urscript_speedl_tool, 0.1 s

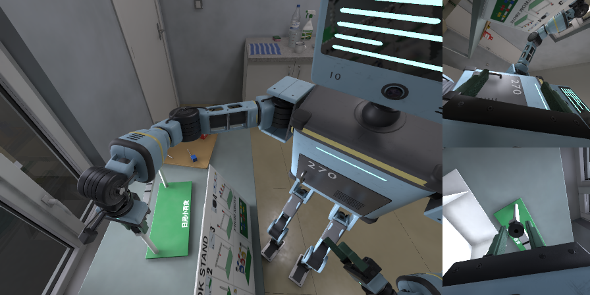R -255 552 241, 0 100 1, -97 0 23, 39. L 325 638 218, -62 -28 73, -13 -89 -45, 110. Base. Camera 773, -2 71 71, 100 3 0

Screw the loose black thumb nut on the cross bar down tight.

speedl(in_tool([0.003, -0.005, 0.007, -0.04, 0.01, -2.14]), a=5) # right
rq_move(165) # right
speedl(in_tool([0.000, 0.000, 0.000, 0.00, 0.00, 0.00]), a=5) # left
rq_move(0) # left
set_base([0.000, 0.000, 0.00])
